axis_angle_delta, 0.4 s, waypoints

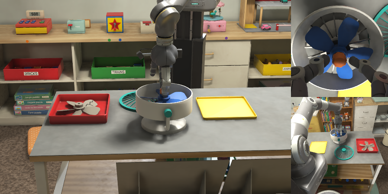R 768 81 158, -5 -2 -100, -93 -35 5, 41, tips 0 -33 176, 30 123 159, 0 31 178, -30 123 158. Base. Camera 2265 425 747, -89 -25 -38, -27 96 -1

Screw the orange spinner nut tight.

position: 0.0 0.1 0.0; rotation: 0.00 0.00 1.00 46.9; gripper: 4.2; thumb: 0.0 0.0 0.0; index: 0.0 0.3 -0.3; middle: 0.0 0.1 0.0; ring: 0.0 0.1 0.0
base: 0.0 0.0 0.0
